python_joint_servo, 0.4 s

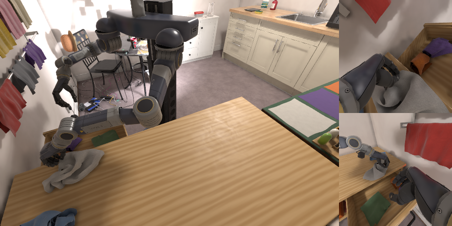R joints 93 69 -95 116 95 -44 19, 427 -203 937, 0 65 -76, 99 10 8, 30, tips 14 25 124, 21 69 126, 4 69 125, -12 70 121, -28 71 109. L joints 16 74 -90 58 82 -39 -9, 630 -22 827, 6 -6 -100, -65 76 -9, 0, tips 15 -43 122, 20 -55 124, 4 -58 125, -13 -53 122, -28 -55 110. Torso joints 530. Base. Camera 652 627 1449, -59 -45 -67, -58 81 -3
right.servo_j([1.628, 1.196, -1.652, 2.019, 1.651, -0.767, 0.330])
right.gripper.move(0.030)
right.move_thumb(0.014, 0.025, 0.124)
right.move_index(0.021, 0.069, 0.126)
right.move_middle(0.004, 0.069, 0.125)
right.move_ring(-0.012, 0.070, 0.121)
right.move_little(-0.028, 0.071, 0.109)
left.servo_j([0.272, 1.288, -1.579, 1.015, 1.434, -0.686, -0.158])
left.gripper.move(0.000)
left.move_thumb(0.015, -0.043, 0.122)
left.move_index(0.020, -0.055, 0.124)
left.move_middle(0.004, -0.058, 0.125)
left.move_ring(-0.013, -0.053, 0.122)
left.move_little(-0.028, -0.055, 0.110)
torso.move(0.530)
base.move(0.000, 0.000, 0.000)

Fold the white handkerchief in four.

right.move_thumb(0.015, 0.025, 0.124)
right.move_ring(-0.012, 0.069, 0.121)
left.servo_j([0.277, 1.292, -1.575, 1.019, 1.437, -0.694, -0.160])
left.move_thumb(0.016, -0.048, 0.120)
left.move_index(0.020, -0.051, 0.123)
left.move_middle(0.004, -0.055, 0.124)
left.move_little(-0.028, -0.054, 0.110)
